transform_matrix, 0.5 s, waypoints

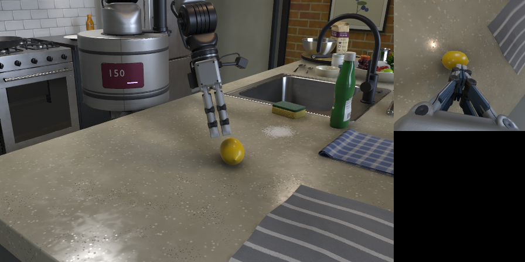R 682 254 1005, 31 18 -93, 94 -19 27, 0. Camera 1490 98 1310, -93 12 -35, 12 99 1
matrix: 0.131 0.943 0.307 0.682 0.964 -0.194 0.181 0.254 0.230 0.272 -0.934 1.005; gripper: 0.000

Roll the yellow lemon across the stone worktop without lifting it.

matrix: 0.120 0.960 0.254 0.694 0.980 -0.155 0.122 0.316 0.156 0.235 -0.959 0.998
